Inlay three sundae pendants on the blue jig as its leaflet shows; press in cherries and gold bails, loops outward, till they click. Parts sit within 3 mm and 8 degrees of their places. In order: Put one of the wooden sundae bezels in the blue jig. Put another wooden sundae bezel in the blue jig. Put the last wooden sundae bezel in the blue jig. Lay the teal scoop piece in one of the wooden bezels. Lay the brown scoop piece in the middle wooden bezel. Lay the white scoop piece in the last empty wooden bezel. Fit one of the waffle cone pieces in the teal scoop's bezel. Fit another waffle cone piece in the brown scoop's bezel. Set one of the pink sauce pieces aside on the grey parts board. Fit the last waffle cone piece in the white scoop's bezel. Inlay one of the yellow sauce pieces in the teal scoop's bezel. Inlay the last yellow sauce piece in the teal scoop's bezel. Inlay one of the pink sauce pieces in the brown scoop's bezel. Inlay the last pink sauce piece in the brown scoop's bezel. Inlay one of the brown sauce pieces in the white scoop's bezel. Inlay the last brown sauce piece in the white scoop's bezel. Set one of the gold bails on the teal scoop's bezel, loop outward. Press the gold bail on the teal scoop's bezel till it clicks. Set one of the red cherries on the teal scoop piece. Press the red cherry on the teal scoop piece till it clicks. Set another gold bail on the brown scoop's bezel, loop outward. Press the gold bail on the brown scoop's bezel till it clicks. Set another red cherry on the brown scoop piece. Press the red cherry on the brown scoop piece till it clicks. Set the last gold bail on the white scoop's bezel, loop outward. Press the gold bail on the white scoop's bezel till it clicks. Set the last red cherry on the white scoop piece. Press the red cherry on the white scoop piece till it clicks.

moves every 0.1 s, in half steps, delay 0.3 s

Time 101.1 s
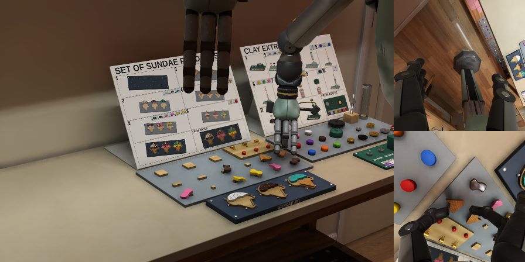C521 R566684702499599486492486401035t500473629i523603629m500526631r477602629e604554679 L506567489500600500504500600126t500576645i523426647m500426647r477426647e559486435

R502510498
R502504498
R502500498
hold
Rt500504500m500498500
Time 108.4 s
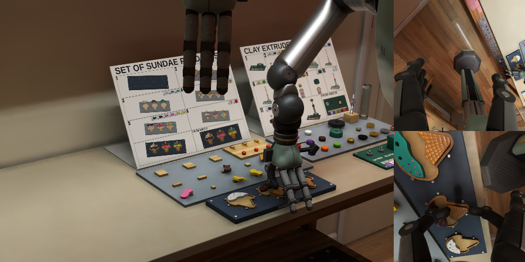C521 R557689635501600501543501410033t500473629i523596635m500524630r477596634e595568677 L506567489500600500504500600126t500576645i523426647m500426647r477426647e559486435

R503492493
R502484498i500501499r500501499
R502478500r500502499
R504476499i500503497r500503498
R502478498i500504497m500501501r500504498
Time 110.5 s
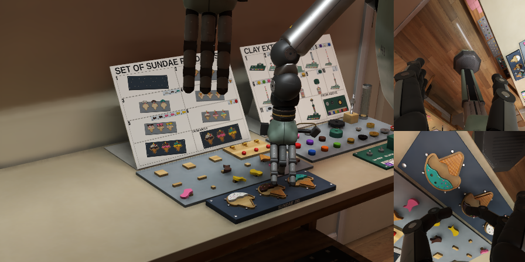C521 R558681654500600495488495401021t500479629i523602629m500518630r477603629e603554679 L506567489500600500504500600126t500576645i523426647m500426647r477426647e559486435

R503506564498554502500t500502500i500501500m500500501r500499500
R502510536500532500500t500501500i500499501m500499500r500499501
R502510514i500501499m500501501r500501499
R502506502t500501500r500504497
Rr500503497
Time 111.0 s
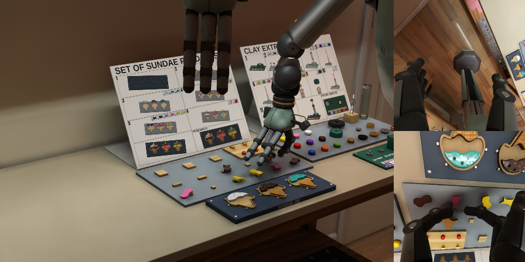C521 R558682679494600494427491432017t500481629i523601630m500516630r477600632e607549678 L506567489500600500504500600126t500576645i523426647m500426647r477426647e559486435

R501498496500500502500
hold
R502498498500500500500
hold
hold
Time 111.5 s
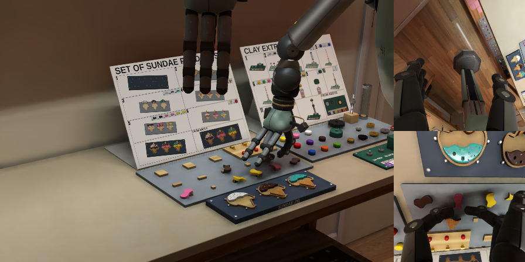C521 R558683679493600494426491433017t500481629i523601631m500516631r477603629e607550678 L506567489500600500504500600126t500576645i523426647m500426647r477426647e559486435

R502508500
R500522500
R500526500
R500520500
R500512498
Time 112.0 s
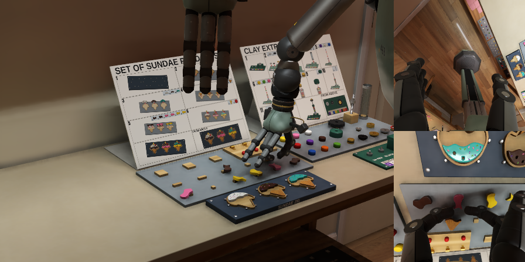C521 R558686680494600494427491433017t500482629i523601631m500516631r477603629e606551679 L506567489500600500504500600126t500576645i523426647m500426647r477426647e559486435

R502506500
R502502498
hold
hold
Rt500502500m500498500
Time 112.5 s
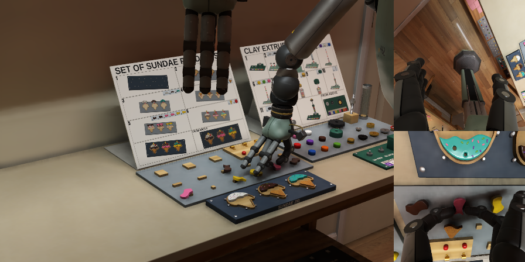C521 R558690680494600494427491433017t500482629i523601631m500516631r477603629e604554679 L506567489500600500504500600126t500576645i523426647m500426647r477426647e559486435

Rt500505500m500495500
Rm500495500
Rt500504500m500495500
Rt500503500m500495500
Rt500499500m500498499r500499501
Rt500499499i500500499m500498498r500497503
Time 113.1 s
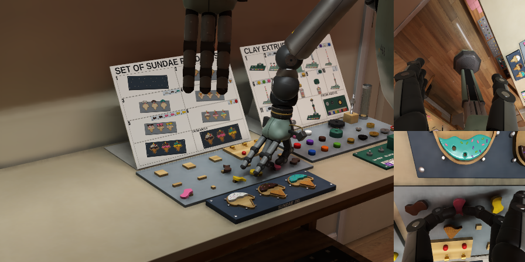C521 R558690680494600494427491433009t500486629i523601631m500512631r477603629e604554679 L506567489500600500504500600126t500576645i523426647m500426647r477426647e559486435

Rr500496504
Rt500501499i500499500m500498499
Rr500499501
hold
hold
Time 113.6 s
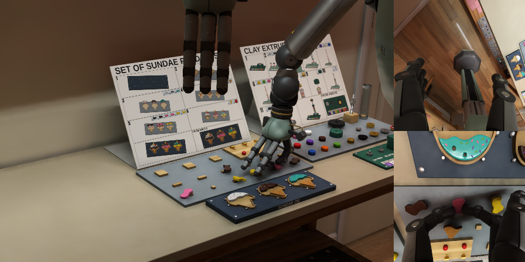C521 R558690680494600494427491433008t500485629i523597634m500511630r477600632e604554679 L506567489500600500504500600126t500576645i523426647m500426647r477426647e559486435

R502492500
R502486500
R502480498
R502474498
R502474500
